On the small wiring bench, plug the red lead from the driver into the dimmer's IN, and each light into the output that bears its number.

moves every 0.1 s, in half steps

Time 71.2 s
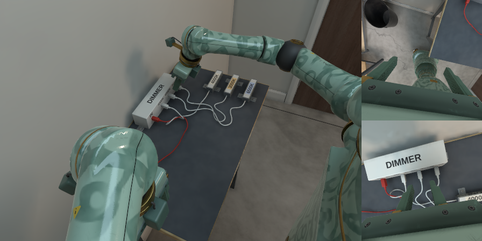C550 R487660426469594516545499590038e574624414 L476613286500600501542499591110e483565214

R580412486
R577428486
R569444488
R551462491
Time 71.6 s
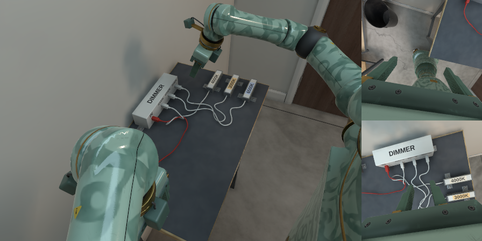C550 R502644424469594516545499590038e588617418 L476613286500600501542499591110e483565214

R534476494
hold
R504498499499500498500
hold
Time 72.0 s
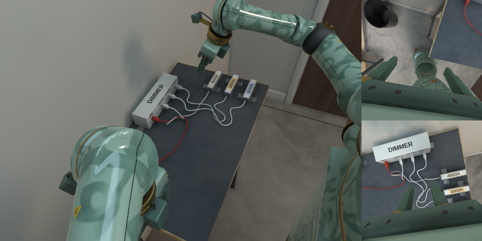C550 R507641423469594516545500590038e591615418 L476613286500600501542499591110e483565214

hold
hold
hold
hold
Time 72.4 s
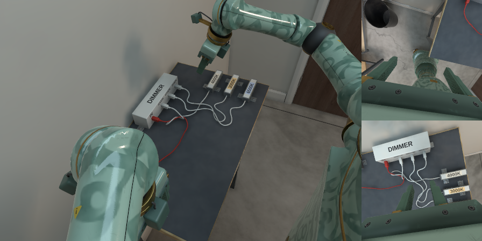C550 R507641423470594516545500590038e591615418 L476613286500600501542499591110e483565214

hold
hold
hold
hold
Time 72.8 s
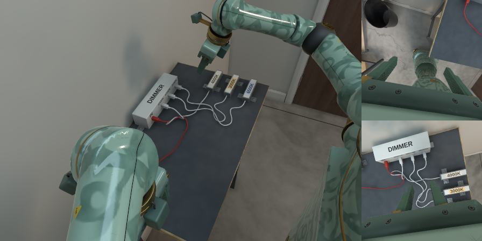C550 R507641423470594516545500590038e591615418 L476613286500600501542499591110e483565214

done
